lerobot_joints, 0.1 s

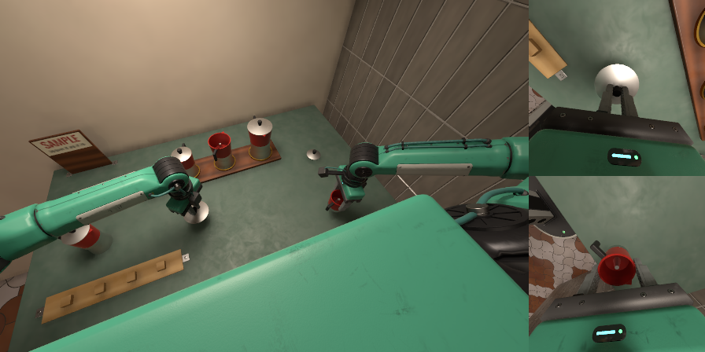R joints 37 84 -72 131 62 -68 -22, 341 -391 97, 0 0 -100, 96 -29 0, 62. L joints 64 32 -90 107 -116 83 127, 490 87 85, 1 0 -100, 76 -65 1, 16. Torso joints 788. Base. Camera 122 -28 718, 53 -20 -82, -36 -93 0
{"right_j1.pos": 37.5, "right_j2.pos": 83.9, "right_j3.pos": -72.1, "right_j4.pos": 130.8, "right_j5.pos": 62.3, "right_j6.pos": -68.0, "right_j7.pos": -21.6, "right_grip.pos": 56, "left_j1.pos": 64.1, "left_j2.pos": 31.6, "left_j3.pos": -90.3, "left_j4.pos": 107.2, "left_j5.pos": -115.8, "left_j6.pos": 83.2, "left_j7.pos": 126.5, "left_grip.pos": 15, "t1.pos": 788.2, "forward.pos": 0.0, "left.pos": 0.0, "turn_left.pos": 0.0}

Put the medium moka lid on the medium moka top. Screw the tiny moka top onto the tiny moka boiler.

{"right_j1.pos": 38.0, "right_j2.pos": 84.4, "right_j3.pos": -71.6, "right_j4.pos": 131.3, "right_j5.pos": 63.2, "right_j6.pos": -68.6, "right_j7.pos": -21.9, "right_grip.pos": 48, "left_j1.pos": 64.7, "left_j2.pos": 31.7, "left_j3.pos": -89.8, "left_j4.pos": 107.8, "left_j5.pos": -114.9, "left_j6.pos": 84.1, "left_j7.pos": 126.6, "left_grip.pos": 6, "t1.pos": 788.2, "forward.pos": -0.1, "left.pos": 0.0, "turn_left.pos": 0.0}
